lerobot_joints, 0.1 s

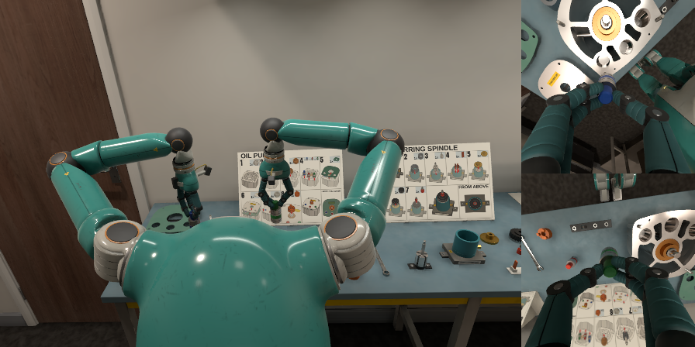R joints 109 56 -68 114 109 -95 -3, 379 -88 260, 1 0 -100, 7 100 0, 9, tips 0 -13 145, 12 13 146, -12 14 146. L joints 104 71 -62 127 -67 95 -58, 335 162 259, 0 -1 -100, -76 -65 1, 9, tips 0 13 145, 12 -14 146, -12 -14 146. Torso joints 469. Base. Camera -517 -109 828, 89 6 -46, 4 -100 -6
{"right_j1.pos": 108.6, "right_j2.pos": 56.2, "right_j3.pos": -67.7, "right_j4.pos": 114.1, "right_j5.pos": 108.9, "right_j6.pos": -94.9, "right_j7.pos": -2.6, "right_grip.pos": 7, "right_thumb_x.pos": 0.0, "right_thumb_y.pos": -13.4, "right_thumb_z.pos": 144.6, "right_index_x.pos": 11.5, "right_index_y.pos": 12.5, "right_index_z.pos": 145.6, "right_middle_x.pos": -11.5, "right_middle_y.pos": 13.6, "right_middle_z.pos": 145.8, "left_j1.pos": 103.6, "left_j2.pos": 71.2, "left_j3.pos": -62.5, "left_j4.pos": 127.4, "left_j5.pos": -67.1, "left_j6.pos": 94.9, "left_j7.pos": -57.9, "left_grip.pos": 7, "left_thumb_x.pos": 0.0, "left_thumb_y.pos": 12.7, "left_thumb_z.pos": 144.5, "left_index_x.pos": 11.5, "left_index_y.pos": -14.1, "left_index_z.pos": 145.9, "left_middle_x.pos": -11.5, "left_middle_y.pos": -13.5, "left_middle_z.pos": 145.7, "t1.pos": 469.4, "forward.pos": 0.0, "left.pos": 0.0, "turn_left.pos": 0.0}

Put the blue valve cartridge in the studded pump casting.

{"right_j1.pos": 108.7, "right_j2.pos": 56.2, "right_j3.pos": -67.7, "right_j4.pos": 114.0, "right_j5.pos": 109.0, "right_j6.pos": -94.9, "right_j7.pos": -2.6, "right_grip.pos": 0, "right_thumb_x.pos": 0.0, "right_thumb_y.pos": -1.1, "right_thumb_z.pos": 139.4, "right_index_x.pos": 11.5, "right_index_y.pos": 2.5, "right_index_z.pos": 141.6, "right_middle_x.pos": -11.5, "right_middle_y.pos": 2.8, "right_middle_z.pos": 141.1, "left_j1.pos": 103.6, "left_j2.pos": 71.3, "left_j3.pos": -62.4, "left_j4.pos": 127.4, "left_j5.pos": -67.0, "left_j6.pos": 95.0, "left_j7.pos": -57.9, "left_grip.pos": 0, "left_thumb_x.pos": 0.0, "left_thumb_y.pos": -0.3, "left_thumb_z.pos": 138.5, "left_index_x.pos": 11.5, "left_index_y.pos": -2.1, "left_index_z.pos": 140.9, "left_middle_x.pos": -11.5, "left_middle_y.pos": -3.5, "left_middle_z.pos": 141.7, "t1.pos": 469.6, "forward.pos": -3.4, "left.pos": 29.1, "turn_left.pos": 0.1}
